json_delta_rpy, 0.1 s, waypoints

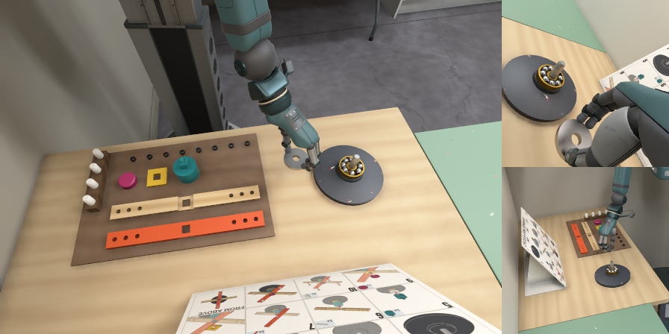R 427 443 90, 1 0 -100, 66 76 1, 39, tips 14 21 124, 24 73 125, 6 76 125. Base. Camera 774 392 605, -51 -9 -86, -9 99 -5

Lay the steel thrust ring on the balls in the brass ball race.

{"arm": {"position": {"x": -2.8, "y": 55.7, "z": 15.6}, "rotation": {"roll": 0.3, "pitch": 0.0, "yaw": 3.2}, "grip": 0.25, "thumb": {"thumb_x": 3.4, "thumb_y": 25.8, "thumb_z": -7.2}, "index": {"index_x": -1.0, "index_y": -10.2, "index_z": -2.1}, "middle": {"middle_x": -0.1, "middle_y": -13.9, "middle_z": -4.1}}, "base": {"forward": 0.1, "left": 0.0, "turn_left": 0.0}}
